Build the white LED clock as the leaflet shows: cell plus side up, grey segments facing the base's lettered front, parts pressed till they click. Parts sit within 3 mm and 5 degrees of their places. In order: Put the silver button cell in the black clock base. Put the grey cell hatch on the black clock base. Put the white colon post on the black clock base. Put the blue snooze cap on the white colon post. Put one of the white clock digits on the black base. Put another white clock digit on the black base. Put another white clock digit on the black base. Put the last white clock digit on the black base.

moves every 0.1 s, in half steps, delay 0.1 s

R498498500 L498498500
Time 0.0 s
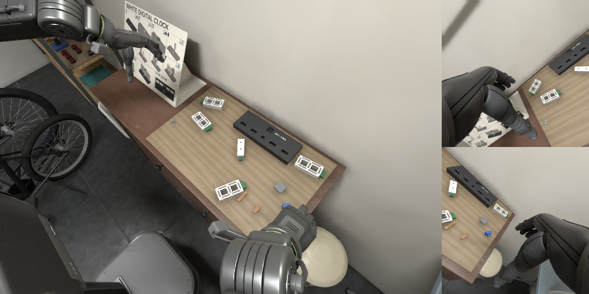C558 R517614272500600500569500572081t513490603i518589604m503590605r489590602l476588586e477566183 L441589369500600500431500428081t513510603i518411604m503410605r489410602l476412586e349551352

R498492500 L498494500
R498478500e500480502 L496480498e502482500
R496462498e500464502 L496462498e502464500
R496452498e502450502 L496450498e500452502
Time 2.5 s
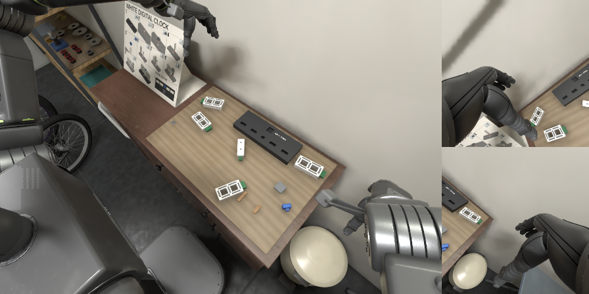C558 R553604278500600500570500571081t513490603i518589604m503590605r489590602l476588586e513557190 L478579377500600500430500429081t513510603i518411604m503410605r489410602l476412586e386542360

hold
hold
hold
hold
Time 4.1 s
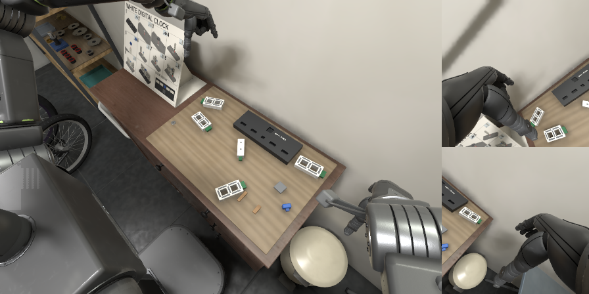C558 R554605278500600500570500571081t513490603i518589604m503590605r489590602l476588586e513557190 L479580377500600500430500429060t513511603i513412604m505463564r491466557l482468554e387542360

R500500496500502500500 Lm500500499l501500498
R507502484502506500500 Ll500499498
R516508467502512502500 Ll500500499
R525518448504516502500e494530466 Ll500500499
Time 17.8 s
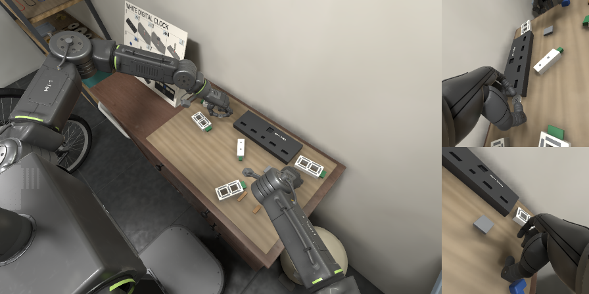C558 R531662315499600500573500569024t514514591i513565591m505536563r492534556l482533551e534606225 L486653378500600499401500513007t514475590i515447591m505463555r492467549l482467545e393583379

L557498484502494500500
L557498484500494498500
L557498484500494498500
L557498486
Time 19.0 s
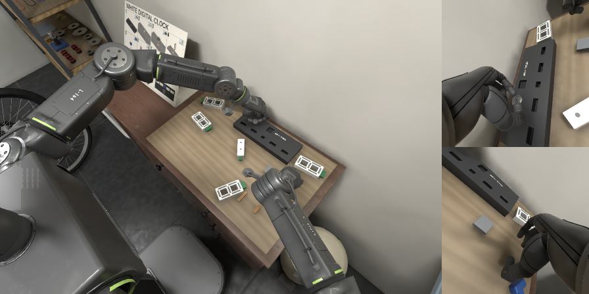C558 R531662315499600500573500569024t514514591i513565591m505536563r492534556l482533551e534606225 L517656372499600500400500503007t514475590i515448591m505463555r492467549l482467545e422587369

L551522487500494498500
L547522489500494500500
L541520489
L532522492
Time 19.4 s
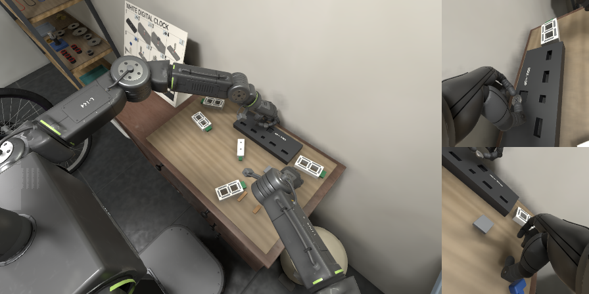C558 R531662314499600500573500569024t514514591i513565591m505536563r492534556l482533551e534606225 L526660370499600499400499500007t514475590i515448591m505463555r492467549l482467545e431593363

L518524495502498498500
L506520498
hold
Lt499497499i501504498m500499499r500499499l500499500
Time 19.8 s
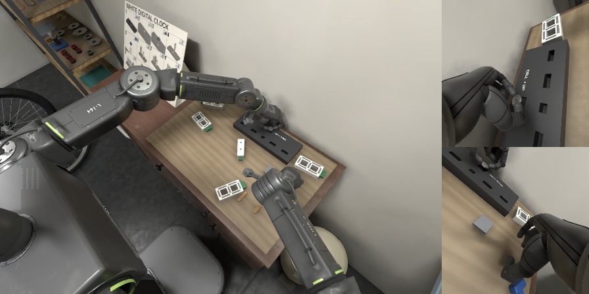C558 R531662314499600500573500569024t514514591i513565591m505536563r492534556l482533551e534606225 L530664369500600500400500500007t514475590i515448591m505463555r492467549l482467545e436598359

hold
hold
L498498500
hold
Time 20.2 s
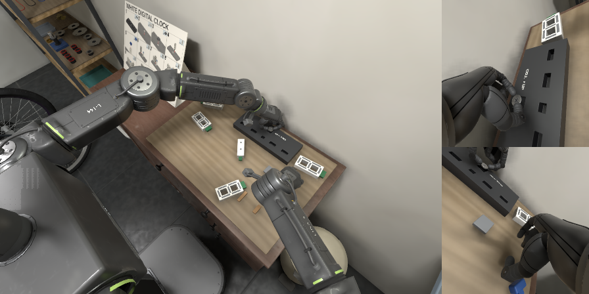C558 R531662314499600500573500569024t514514591i513565591m505536563r492534556l482533551e534606225 L530664369500600500400500499008t513475590i515448591m505462554r492466549l482466545e436598359

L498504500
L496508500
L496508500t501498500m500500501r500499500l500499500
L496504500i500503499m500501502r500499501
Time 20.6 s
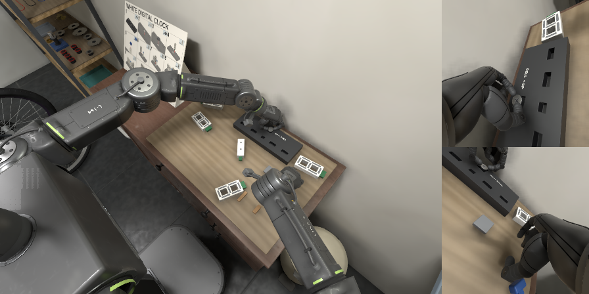C558 R531662314499600500573500569024t514514591i513565591m505536563r492534556l482533551e534606225 L530665369500600500400500499008t513475590i515448591m505462554r492466549l482466545e436599359

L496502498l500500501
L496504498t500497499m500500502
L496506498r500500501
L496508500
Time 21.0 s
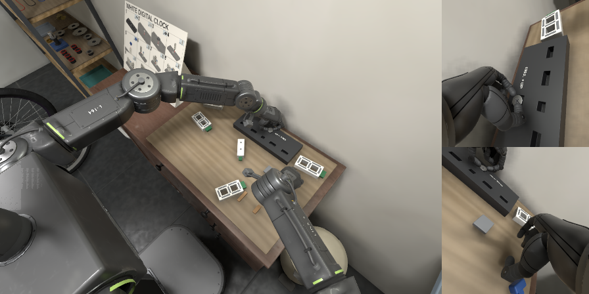C558 R531662314499600500573500569024t514514591i513565591m505536563r492534556l482533551e534606225 L530666369500600500400500499007t514476591i515448591m505463556r492465550l482466545e436600359

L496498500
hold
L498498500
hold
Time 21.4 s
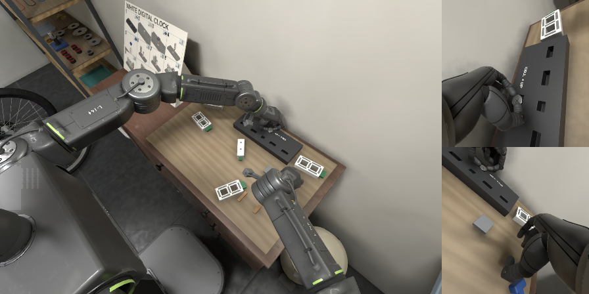C558 R531662314499600500573500569024t514514591i513565591m505536563r492534556l482533551e534606225 L530666369500600500400500499008t514475591i515448591m505463556r492465550l482466545e436600359

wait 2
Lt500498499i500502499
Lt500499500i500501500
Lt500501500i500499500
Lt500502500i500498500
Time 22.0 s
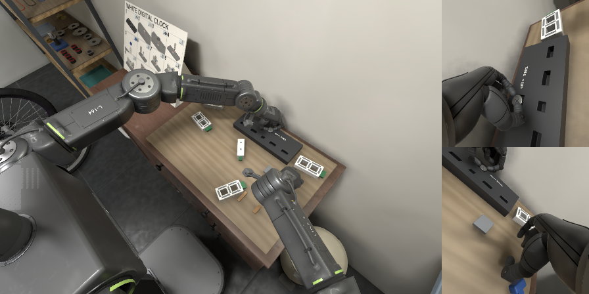C558 R531662314499600500573500569024t514514591i513565591m505536563r492534556l482533551e534606225 L530666370500600500400500499008t514475591i515448591m505463556r492465550l482466545e436600359

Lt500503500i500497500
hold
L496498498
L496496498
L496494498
